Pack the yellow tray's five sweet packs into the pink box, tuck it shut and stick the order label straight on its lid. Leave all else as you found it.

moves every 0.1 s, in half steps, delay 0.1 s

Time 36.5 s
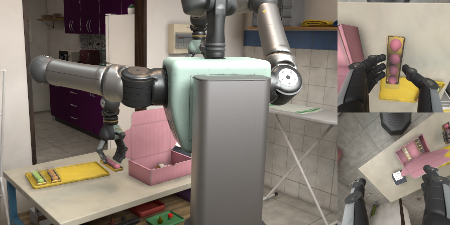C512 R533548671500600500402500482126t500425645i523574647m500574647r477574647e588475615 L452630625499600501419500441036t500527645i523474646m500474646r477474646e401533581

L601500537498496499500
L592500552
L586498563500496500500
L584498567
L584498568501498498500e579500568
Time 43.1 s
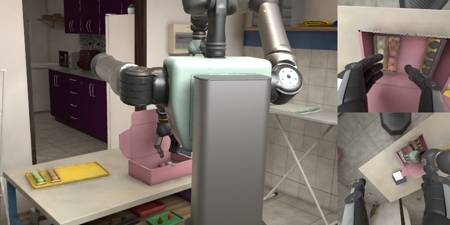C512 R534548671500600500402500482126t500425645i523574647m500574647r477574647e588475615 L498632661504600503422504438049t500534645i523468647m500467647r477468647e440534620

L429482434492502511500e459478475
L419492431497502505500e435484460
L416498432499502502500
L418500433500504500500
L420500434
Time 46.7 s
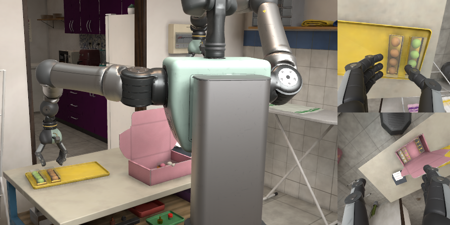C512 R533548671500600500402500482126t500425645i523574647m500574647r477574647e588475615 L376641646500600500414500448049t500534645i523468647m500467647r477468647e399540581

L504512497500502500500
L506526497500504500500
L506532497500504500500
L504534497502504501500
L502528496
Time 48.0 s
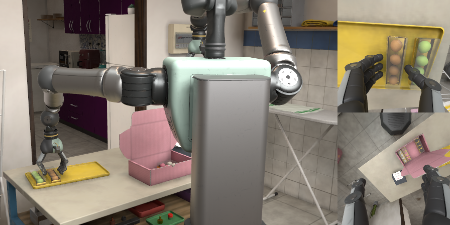C512 R533548671500600500402500482126t500425645i523574647m500574647r477574647e588475615 L377652646500600500413500451049t500534645i523468647m500468647r477468647e400545583

Lt500495500m500505500r500505500
Lt500495500i500505500m500505500r500505500
Lt500494500i500505500m500505500r500505500
Lt500499500i500505500m500505500r500505500
Lt500498500i500501500m500501500r500501500
Lt500494498i500501499m500501499r500502499
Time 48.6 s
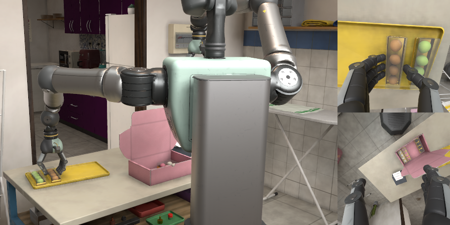C512 R533548671500600500402500482126t500425645i523574647m500574647r477574647e588475615 L377652646500600500413500451039t500530646i523474647m500474647r477474647e400545583

L502494496t500491497i500502499m500502499r500502499
L501478498r500503499
L503454499i500504499m500504499r500504499
L508426498t500493499
L518410492
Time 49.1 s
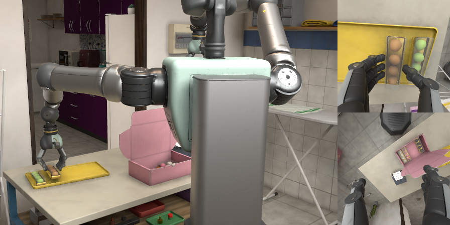C512 R533548671500600500402500482126t500425645i523574647m500574647r477574647e588475615 L377643645500600500413500451037t500528645i523473646m500473647r477474647e399541580

L545420481500498500500
L570444468
L589468462499496502500
L597488460
L600498459498496499500
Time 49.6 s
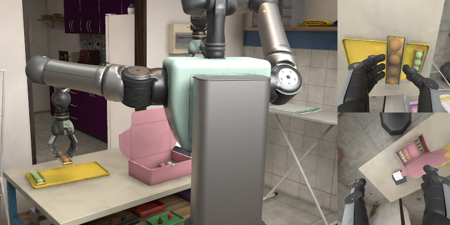C512 R533548671500600500402500482126t500425645i523574647m500574647r477574647e588475615 L398630637499600500414499449037t500528645i523474646m500474647r477474647e394536568

L601498457499496497500e494498481
L601498457501496498500
L601498457500496500500
L601498457498496499500
L601498461499496497500
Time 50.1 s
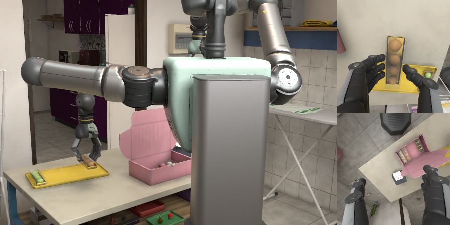C512 R533548671500600500402500482126t500425645i523574647m500574647r477574647e588476615 L423630627499600500416499446037t500528645i523474646m500474647r477474647e393537564

L603498470500496500500e510490533
L607498479500496500500e520484554
L606498494498496499500
L605498507498496499500
L602498526501494498500
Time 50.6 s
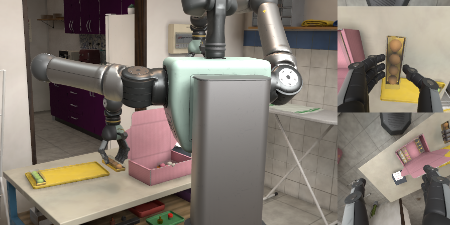C512 R533548671500600500402500482126t500425645i523574647m500574647r477574647e588476615 L451630624499600500418499442037t500528645i523474646m500474647r477474647e400534580

L599500540501494498500e564474596
L590500552e575466593
L587498561500496500500
L581498565
L579498568500496500500
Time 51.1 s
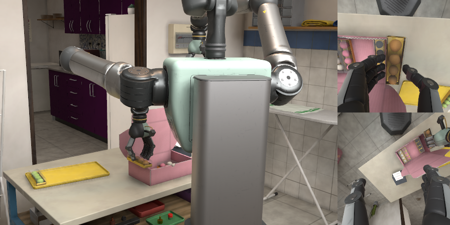C512 R533548671500600500402500482126t500425645i523574647m500574647r477574647e587476615 L478630642499600500421499439037t500528645i523474646m500474647r477474647e419529605

L574500565
L568498560503496499500
L549498543
L530498523e532500520
L513498509e519496511
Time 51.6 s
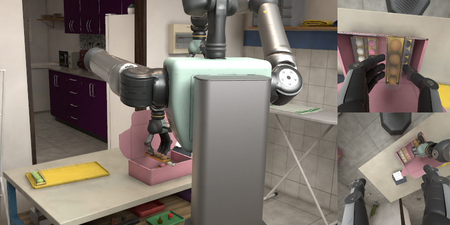C512 R534548671500600500402500482126t500425645i523574647m500574647r477574647e588475615 L491631654500600500422500437037t500528645i523474646m500474647r477474647e434531616

L504498502
hold
hold
hold
hold
hold
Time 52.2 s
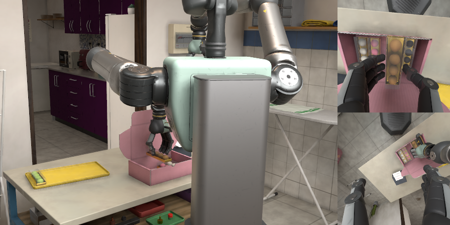C512 R533548671500600500402500482126t500425645i523574647m500574647r477574647e588475615 L491631654500600500422500437037t500528645i523474646m500474647r477474647e435530617

L499498497
hold
hold
hold
L494508506497500501500
L490520515496500503500
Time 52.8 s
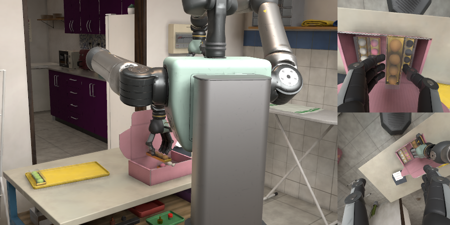C512 R533548671500600500402500482126t500425645i523574647m500574647r477574647e588475615 L490632655500600500422499437037t500528645i523474646m500474647r477474647e435531617

L491540513493500508500
L496554507491500513500
L499554502487500516500
L499550497485500519500
L502538496483500523500e593518530
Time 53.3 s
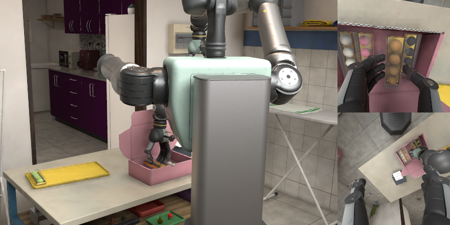C512 R533548671500600500402500482126t500425645i523574647m500574647r477574647e588475615 L489645657488599489424483438037t500528645i523474646m500474647r477474647e448539624

L500528496483500523500e598508526
L497518496489500517500e571506516
L497514494494500511500e541510509
L498508495e519512503
L497502496
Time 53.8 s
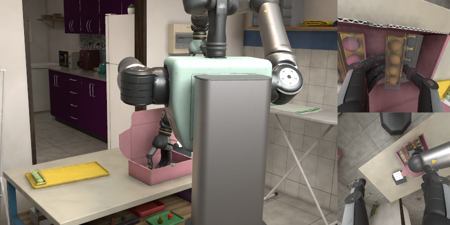C512 R534548671500600500402500482126t500425645i523574647m500574647r477574647e588475615 L488651656475594479427467440037t500528645i523474646m500474647r477474647e464541628

hold
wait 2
Lt500495499i500503500m500503500r500503500
Lt500499500i500501500m500501500r500501500
Lt500501500i500499500m500499500r500499500
hold
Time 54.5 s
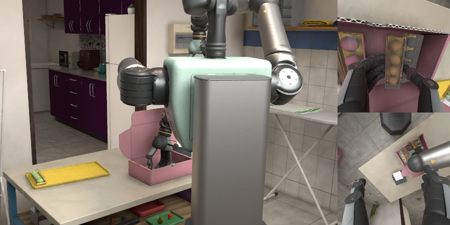C512 R533548671500600500402500482126t500425645i523574647m500574647r477574647e588475615 L488651656475595479427468440039t500530645i523473647m500473647r477473647e463541628

Lt500501500i500499500m500499500r500499500
Li500499500m500499500r500499500
Lt500503500i500496500m500496500r500496500
Lt500505500i500496500m500495500r500495500
Lt500504500i500496500
Lt500502500
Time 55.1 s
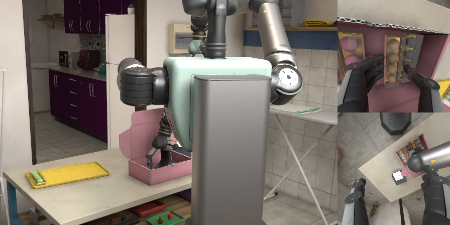C512 R533548671500600500402500482126t500425645i523574647m500574647r477574647e588475615 L488651656475595479427467440049t500534645i523468647m500468647r477468647e463541628

L499500497
L491498491
L487490486
L493470492501500498500
L499452497506500494500
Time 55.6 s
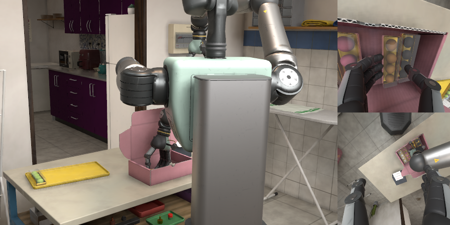C512 R533548671500600500402500482126t500425645i523574647m500574647r477574647e588475615 L486647655476595480426469440049t500534645i523468647m500467647r477468647e460539627

L507440499514500483500
L510438494519500474500
L503442486522502473500
L491450475521502475500e400468450
L463466455514500483500e399480443
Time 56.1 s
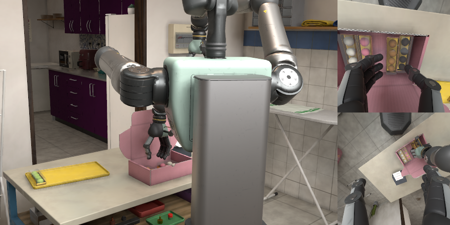C512 R533548671500600500402500482126t500425645i523574647m500574647r477574647e588475615 L487633653495600497422494438049t500534645i523468647m500467647r477468647e437528617

L436482438506500489500e403488436
L422494430
L415498431501502498500
L411498433500502500500
L408498439
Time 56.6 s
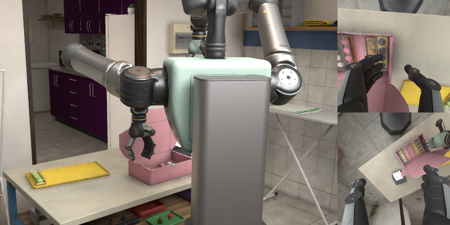C512 R533548671500600500402500482126t500425645i523574647m500574647r477574647e588476615 L466631635500600500421501438049t500534645i523468647m500467647r477468647e412527597

L405498448499502502500e438508418
L403498461e444504415
L397500476499502502500e454510421
L394500490e462514427
L393498508500502500500e474512443
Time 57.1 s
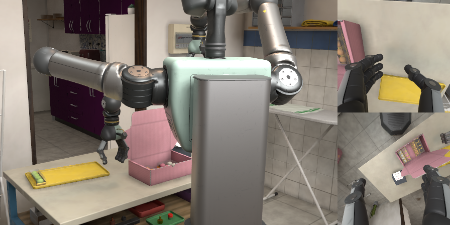C512 R533548671500600500402500482126t500425645i523574647m500574647r477574647e588475615 L435631626500600500420500440049t500534645i523468647m500467647r477468647e397530573

L394498520
L397498526499502502500
L396500528
L400500525
L396502523502502501500e502500505
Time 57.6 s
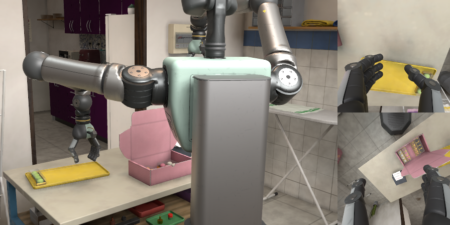C512 R533548671500600500402500482126t500425645i523574647m500574647r477574647e588476615 L409632632500600499420500441049t500534645i523468647m500467647r477468647e394533565

L396502519e503504511
L397502517501502503500e503514515
L396506512e505516523
L393506512
L397510510502502501500
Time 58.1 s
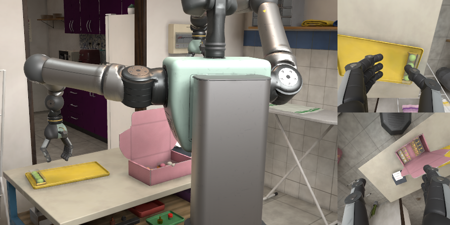C512 R533548671500600500402500482126t500425645i523574647m500574647r477574647e588475615 L376634637501600500419500442049t500534645i523468647m500467647r477468647e395535569

L405518507
L432530504e516534543
L462536502e511538534
L487524500e510528519
hold
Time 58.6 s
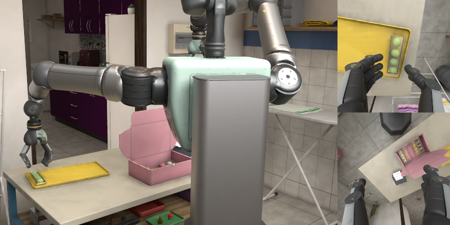C512 R533548671500600500402500482126t500425645i523574647m500574647r477574647e588475615 L362642638500600500418500443049t500534645i523468647m500467647r477468647e398542578

hold
hold
hold
L501498498
L503498499
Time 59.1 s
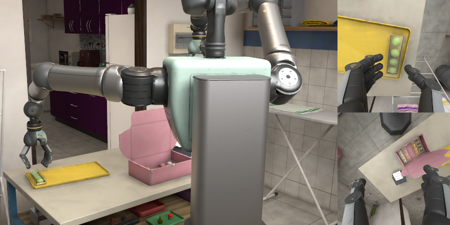C512 R533548671500600500402500482126t500425645i523574647m500574647r477574647e588475615 L362641638500600500418500442049t500534645i523468647m500467647r477468647e398542577

hold
hold
L504498497500502500500
L503508495500506500500
L504522493500508500500
